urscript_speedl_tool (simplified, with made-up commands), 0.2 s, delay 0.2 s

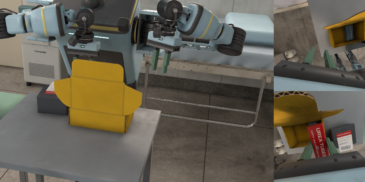R -170 579 1328, -2 99 -13, -99 0 15, 44. L 106 519 1266, -10 98 -15, -79 1 62, 32. Base. Camera 762, 2 44 90, 100 -5 0

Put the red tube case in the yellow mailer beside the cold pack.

right: speedl(in_tool([0.004, -0.201, 0.120, 0.01, 0.00, 0.09]), a=5)
right: rq_move(173)
left: speedl(in_tool([0.000, 0.000, 0.000, 0.00, 0.00, 0.00]), a=5)
left: rq_move(180)
set_base([0.000, 0.000, 0.00])
